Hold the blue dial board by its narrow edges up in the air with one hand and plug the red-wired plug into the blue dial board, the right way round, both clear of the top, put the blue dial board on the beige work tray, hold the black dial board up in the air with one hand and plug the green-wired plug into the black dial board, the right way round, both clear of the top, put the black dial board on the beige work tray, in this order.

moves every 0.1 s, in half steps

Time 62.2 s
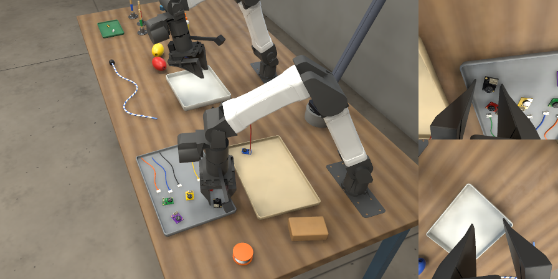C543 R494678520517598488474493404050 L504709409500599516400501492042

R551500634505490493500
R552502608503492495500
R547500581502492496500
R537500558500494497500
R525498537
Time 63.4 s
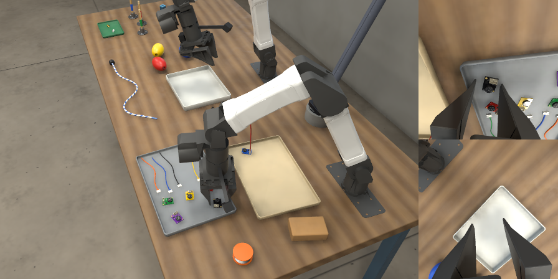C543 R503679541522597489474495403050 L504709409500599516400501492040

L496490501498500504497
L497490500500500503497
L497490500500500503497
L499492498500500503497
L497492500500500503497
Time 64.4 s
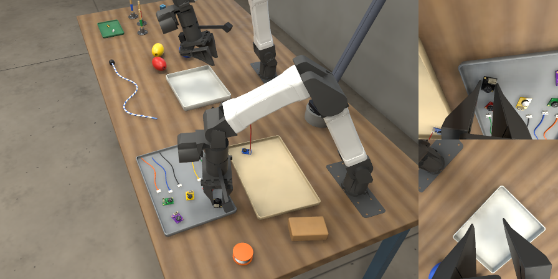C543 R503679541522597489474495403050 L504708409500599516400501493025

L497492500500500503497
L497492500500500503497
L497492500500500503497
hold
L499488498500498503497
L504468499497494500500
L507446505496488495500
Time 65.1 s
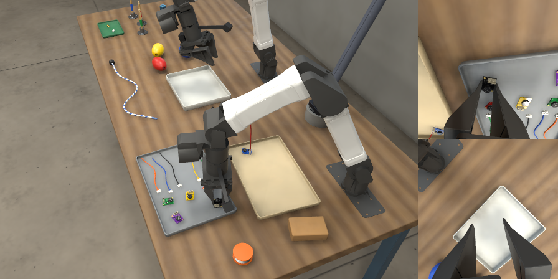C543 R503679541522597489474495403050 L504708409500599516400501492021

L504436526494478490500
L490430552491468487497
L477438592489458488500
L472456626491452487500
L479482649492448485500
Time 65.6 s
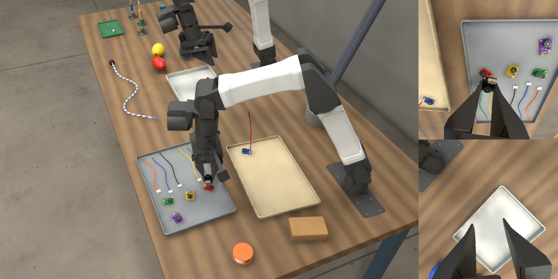C543 R503679541522597489474495403050 L497696423496599513403499477021

L487496658492446485500
L498502664492444488500
L506504665492444491500
L516510667493446492500
L523518666495448494500
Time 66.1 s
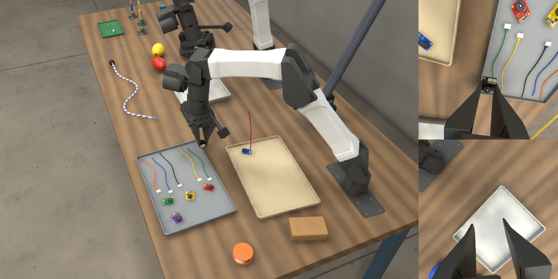C543 R503679541522597489474495403050 L494694456494599512410500456021

L520528669499450498500
L516540667503452503500
L523560647501458502500
L530572622499466498500
L521554588501476504500
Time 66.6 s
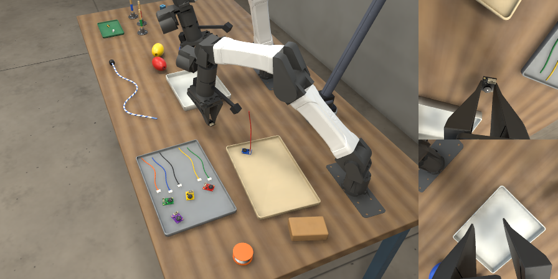C543 R503679541522597489474495403050 L500700483492599512419501441021

L506530559504484507500
L499534530500490506500
L500554506495492497500
L500560494492494494500
L502564493
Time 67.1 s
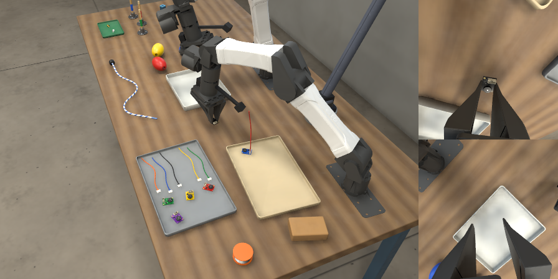C543 R503679541522597489474495403050 L502705490492599513422502437021

L503562492
L503552492493496495500
L500544494
L499538496
hold
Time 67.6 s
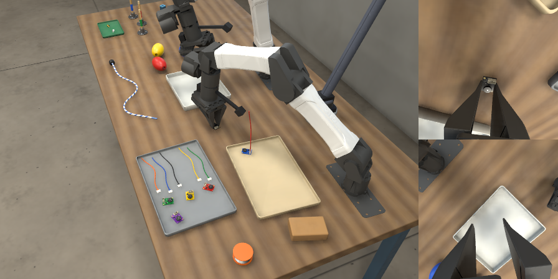C543 R503679541522597489474495403050 L503709490494599511422502437021

L499534496
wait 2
L494502500500498503490
L491476505502500506517
L491470505504500507500
L497470508
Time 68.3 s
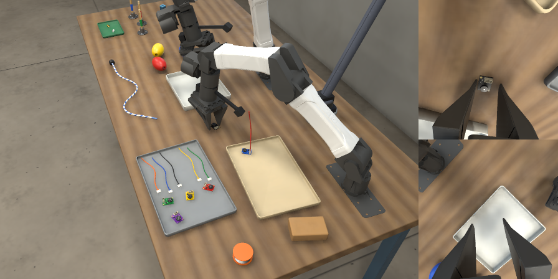C543 R503679541522597489474495403050 L502709489493599510422501437038

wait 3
R504496505501500502500 L497468508505502503500
R486504481501512504500 L497448505510506505500
R467512447499528508492 L496426498511510506500
R454522408501546510500 L495410467512516505500
R444532373502560511500 L489396430512522508500
R445540341502570511500 L468394385513524512500
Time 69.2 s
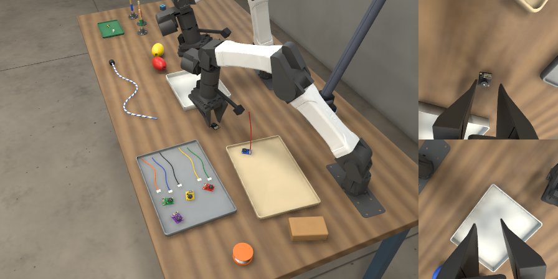C543 R501681533519597489463496407042 L501703487492599514420502441038

R452546321502578509500 L453412344513526515500
R470556314501580504500 L454444320509526513500
R484564315500578500500 L467476314508530512486
R497568327497572500500 L482496324506530510500
R504568347496564498500 L493506344508530512500
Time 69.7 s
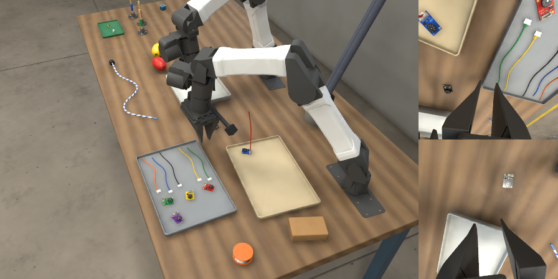C543 R500690504513598487434498425042 L495695454490598517416501446024

R512572377495550497500 L497510372
R516574409498538494500 L498514401509520516500
R515572444 L498516438508514515500
R512562468500516494500 L496516469506510513500
R510546484500510494500 L492506491506506510500
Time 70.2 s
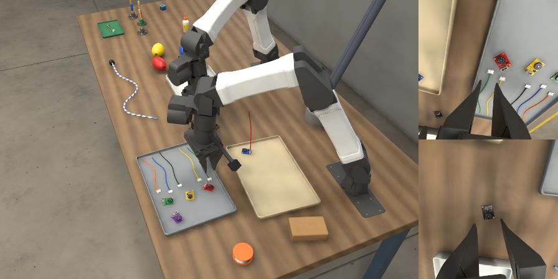C543 R503701488511598484421498438042 L498701432493598519412503452024

R508532491 L490496501
R508522491502504496500
hold
hold
R509518495
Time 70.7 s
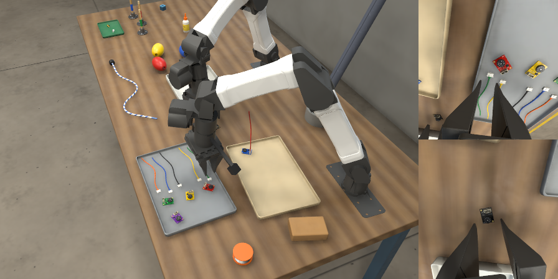C543 R503702488510598483420498440042 L498703432492598520412503453024

R507520496502502496494 L493486504502502509497
R505526496503502500500 L497508503498504504500
R503532495504504502500 L500530500494506500500
R506538495505504503500 L500538500
R509540495 L496538498
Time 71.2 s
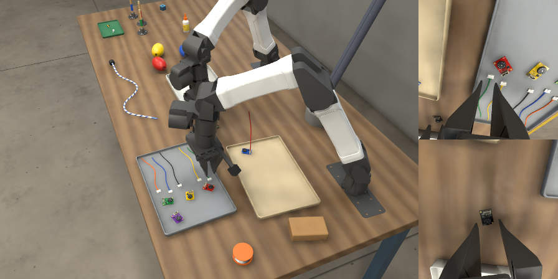C543 R503703487510598483420498440036 L499704432493598520412503453021

R509540495 L493536501
R507538496 L493536501
R504538499506502500500 L496536501496506498500
R504536502 L498538501
R504536502 L501538502496504495500
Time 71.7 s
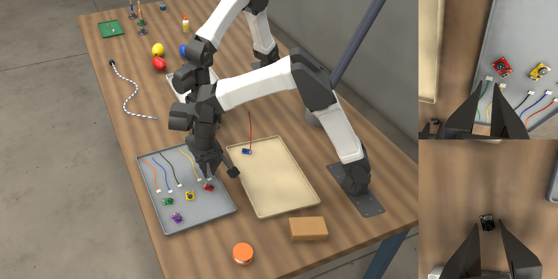C543 R504706486509598484420497440036 L498706432492598519411502454021

R505536503507502499500 L503538500496504495500
R505534503 L504538499
R505534503 L504536499496504495500
L504534499
R507536505 L502532499496504495500
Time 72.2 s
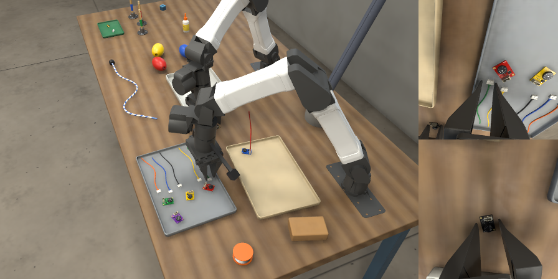C543 R504707486509598484420497440036 L498708432493598519411503454021

hold
L502528499
hold
hold
R505500496498500501500
R503474492491500502500
R506482492492500499500
R510496494495500497500
R510504494496500495500
R510508496498500494500
R509510498
R509514498500500494500
R509516498502500493500
R509520498
hold
hold
R507518499
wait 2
L492496499500502506500
L483468499501500513500
L480462499500500516500
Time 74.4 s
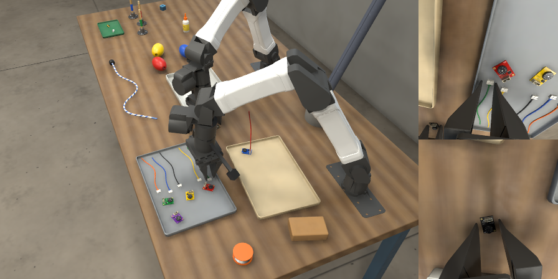C543 R505707486510598483420498440036 L498708432493598519411503454021

L479466500
L484486500501500510500
L490510501500500503500
L494520500500500500500
L494522500499500498500
L497526500
L497528500
L497530500499500496500
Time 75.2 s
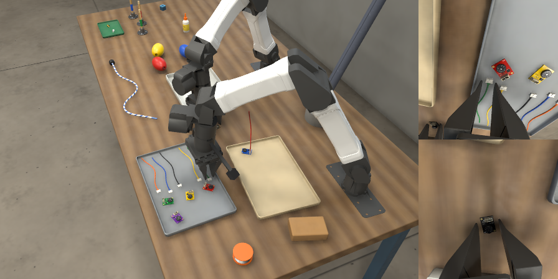C543 R505707486510598483420498440036 L498708432492598519411502454021

hold
L500528500499500496500
hold
hold
R509518498502500493489 L499506498500500500500
R509518498502500493464 L497492500500500503485
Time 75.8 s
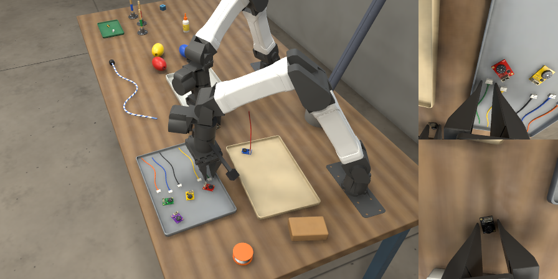C543 R504707486510598483420497441022 L498708432492598519411502454021

L497488500
hold
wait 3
R510518502503500492515
hold
hold
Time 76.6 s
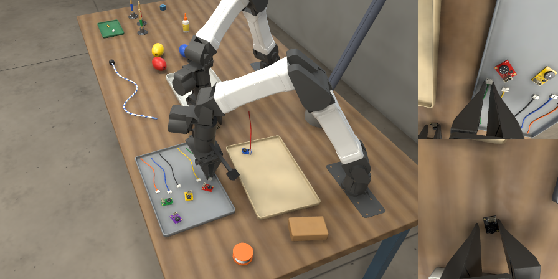C543 R505707487512598484420499440036 L498708432492598519411502454011

R503518495500500497500
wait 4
R492494491495500507500
R482474489491500514500
R478470487490500516500
R477474486489500518500
R482492492495500512500
R490514498501500507500
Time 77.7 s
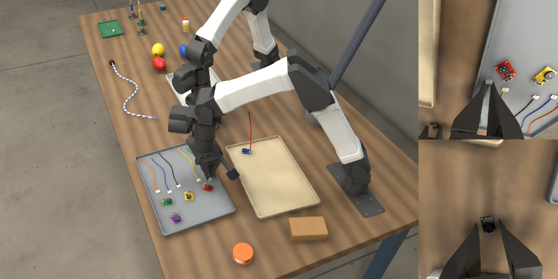C543 R504705486508598481420495441036 L498708432492598519411502454011

R496524501504500502500
R497526503
R498530504507500499500
R500532506
hold
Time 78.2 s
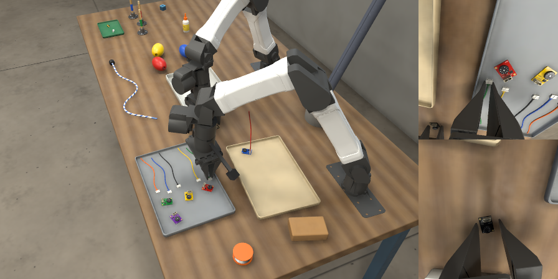C543 R503707486508598482420496441036 L498708432492598519411502454011

hold
hold
R500522503504500499489
hold
hold
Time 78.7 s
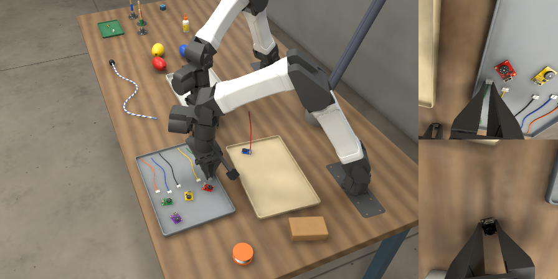C543 R503707485508598482420496441025 L498708432492598519411502454011

hold
R501522504504500499475
hold
hold
hold
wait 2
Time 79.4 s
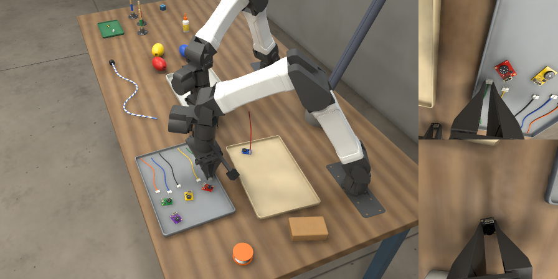C543 R503707485508598482420495441021 L498708432492598519411502454011

R502522506506500498515
hold
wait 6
R489496494497500508500
R485472489493500514500
R481468487490500516500
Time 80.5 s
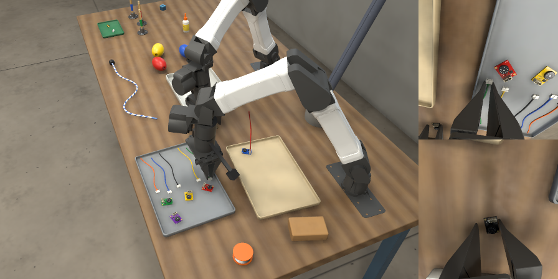C543 R504707486509598483420497440036 L498708432492598519411502454011

R478472487492500518500
R482492492495500512500
R490516498501500507500
R493524501504500502500
R497526503
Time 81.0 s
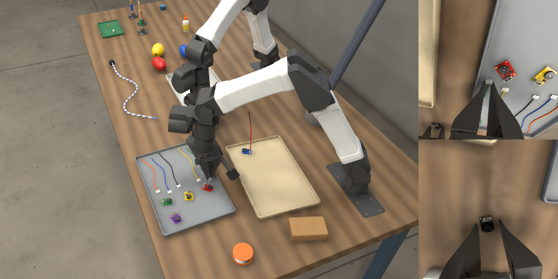C543 R502706485505598481420493441036 L498708432492598519411502454011

R498530504507500499500
R500532506
hold
hold
hold
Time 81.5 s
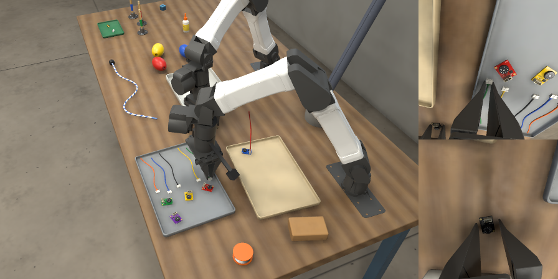C543 R502707485506598482420494441036 L498708432492598519411502454011

R498522504504500499489
hold
hold
hold
R500522503504500499475
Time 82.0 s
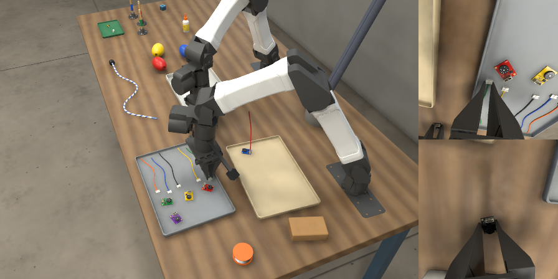C543 R502707485506598482420494441021 L498708432492598519411502454011

hold
hold
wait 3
R500522503504500499515
hold
hold
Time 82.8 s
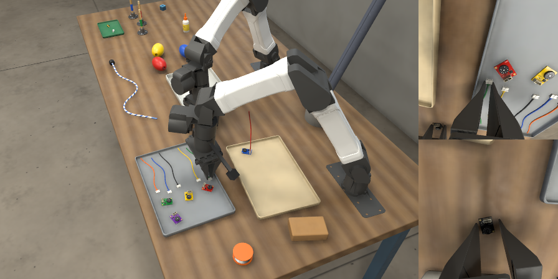C543 R502707485505598481420493441036 L498708432492598519411502454011

R504524507
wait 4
R504524507506500498489
hold
hold
hold
R501522504506500498475
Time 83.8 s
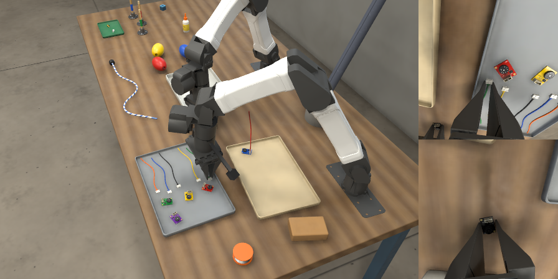C543 R502707485506598482420494441025 L498708432492598519411502454011

hold
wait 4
R503494500503498497500 L503462497498498501500
R503464495500496494500 L509432495496496501500
R501426486498494494500 L513392494494494502500
R496392474 L516356494492490509500
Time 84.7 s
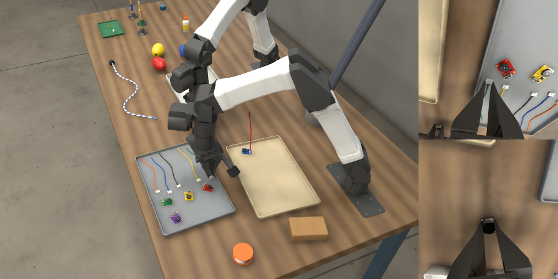C543 R501702484506598482420494440021 L498704432494598518412503453011

R496368469492490494500 L533330492490482519500
R503358470492488491500 L556320491490474528500
R516350476487480488500 L573324489487464543500
R528346481481474487500 L586338486488454559500
R544346480474464486500 L609372479487442573500
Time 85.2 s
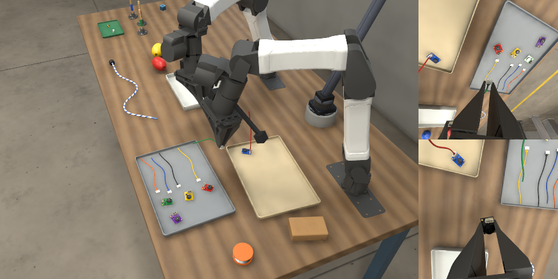C543 R497673476503595469424482437021 L508673431468594512421481442011

R557346477464454486500 L611396477484430591500
R564344467451440490500 L592404496483426608500
R571344456437426494500 L568400523484428618500
R569352442420414503500 L540390558492440619500
R567366428409408511500 L526384581502452615500
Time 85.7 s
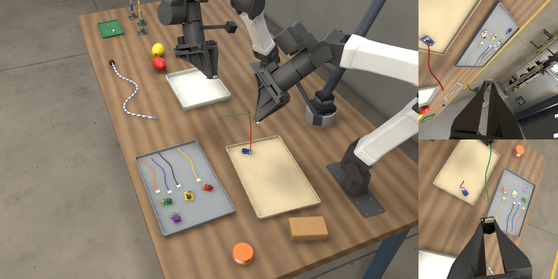C543 R503645469512582444446458427021 L528659437426567494455444430011

R568400419408410514500 L535392592515468599500
R571434414415420516500 L551406594523484584500
R585470412435444511500 L564428582526498560500
R600494417457468509500 L567450567524508543500
R616522441476486503500 L555472548518512527500
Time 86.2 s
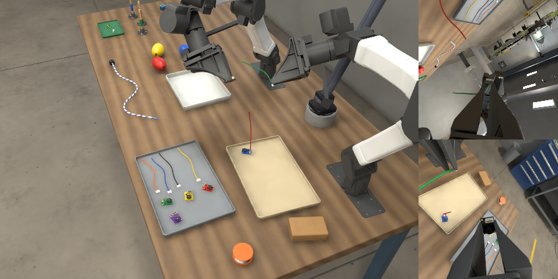C543 R517638454537557427477430433021 L540645459404529503479437425011

R627516469486496502500 L540490531513512515500
R617498493487502503500 L522498516508506509500
R599490509488506505500 L508500506507502505500
R577496515490506504500
R563502517
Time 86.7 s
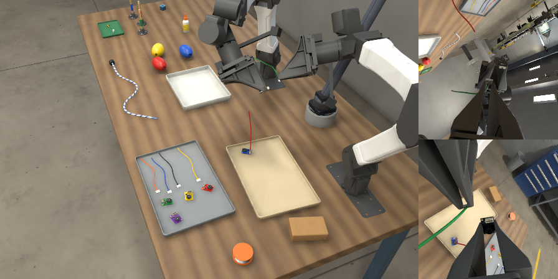C543 R540643455541555428478429433021 L544644463404526509477438425011

R547504514496506501500
R535502512
R521492508494504502500
R512486505
hold
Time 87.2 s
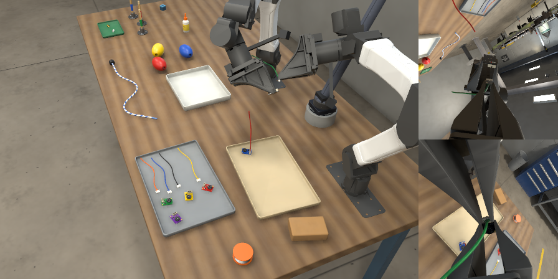C543 R545645457541555428477430433021 L544644463404525509477438425011

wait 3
R514484507494498500500
R521478508492496497500
R525474513
R527472516490494495500
R527468516
